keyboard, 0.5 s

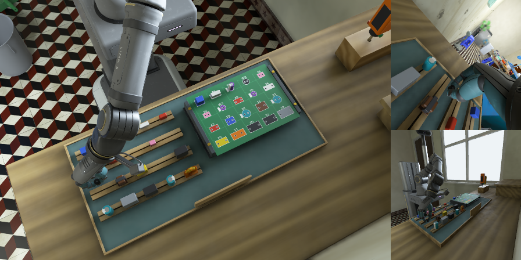R -222 759 186, 1 100 -2, -88 0 -48, 2, tips 13 28 104, 14 49 105, 5 37 59. Base. Camera 796, 0 92 38, 100 -1 0

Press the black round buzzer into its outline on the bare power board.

> d74 r27 w54 q36 x2 middle 0 0 -3
